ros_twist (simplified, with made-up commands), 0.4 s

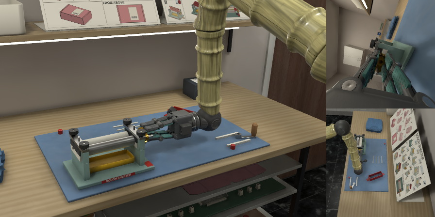R 393 -751 89, 97 23 0, 0 0 -100, 18. Base. Camera 653 220 562, -28 -89 -37, -96 29 3

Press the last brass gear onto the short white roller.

twist: {linear: {x: 0.023, y: 0.005, z: 0.001}, angular: {x: 0.00, y: 0.00, z: 0.00}}
gripper: {position: 0.010}
cmd_vel: {linear: {x: 0.000, y: 0.000}, angular: {z: 0.000}}
